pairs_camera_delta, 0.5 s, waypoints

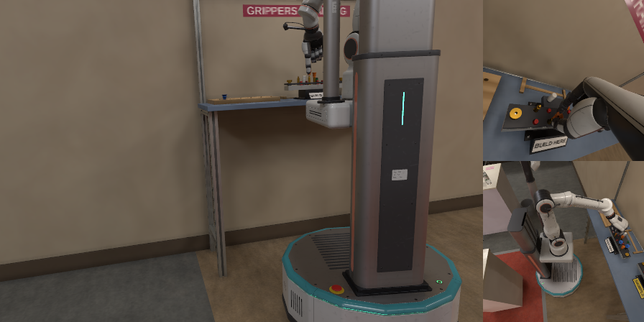R 342 -451 1721, 11 96 26, 26 -28 92, 0, tips 31 51 177, 31 85 181, 8 57 91, -14 54 84, -30 53 77. Base. Camera 934, -5 -98 -21

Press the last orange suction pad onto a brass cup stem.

position x=+0 y=+4 z=+1 thumb thumb_x=+0 thumb_y=+9 thumb_z=-3 index index_x=-1 index_y=-8 index_z=-2 middle middle_x=+0 middle_y=-1 middle_z=+1 ring ring_x=+0 ring_y=+0 ring_z=-1 little little_x=+1 little_y=+0 little_z=+0 | base forward=+0 left=+0 turn_left=+0.0
